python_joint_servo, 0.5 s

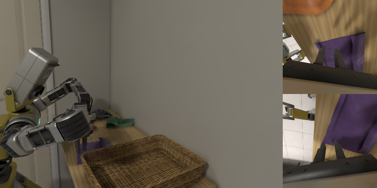R joints 123 46 -104 133 -66 82 -37, 294 -141 61, 0 0 -100, 87 49 0, 27. L joints 117 21 -100 112 114 -81 -30, 340 27 66, 0 -1 -100, 89 -45 0, 27. Torso joints 278. Base. Camera 181 -1028 532, 43 88 -21, 90 -43 4
right.servo_j([2.153, 0.797, -1.822, 2.317, -1.157, 1.439, -0.642])
right.gripper.move(0.027)
left.servo_j([2.049, 0.372, -1.744, 1.950, 1.990, -1.417, -0.529])
left.gripper.move(0.027)
torso.move(0.278)
base.move(0.000, 0.000, 0.000)

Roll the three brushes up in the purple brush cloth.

right.servo_j([2.187, 0.814, -1.888, 2.340, -1.170, 1.400, -0.340])
left.servo_j([2.085, 0.379, -1.774, 2.043, 2.005, -1.359, -0.203])
